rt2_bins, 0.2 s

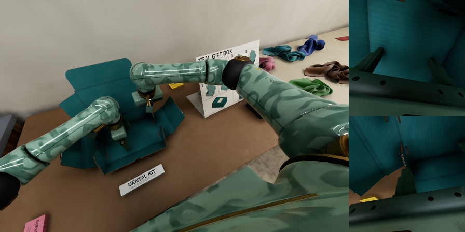R 552 -89 95, 20 -1 -98, -1 100 -1, 0. L 494 62 15, 0 -1 -100, 100 1 0, 100. Base. Head -25 52. Camera 155 -31 527, 56 -26 -79, -42 -91 0

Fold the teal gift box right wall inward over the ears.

0 125 129 121 128 128 128 255 128 128 128 128 128 128 23 128 128 128 128 128
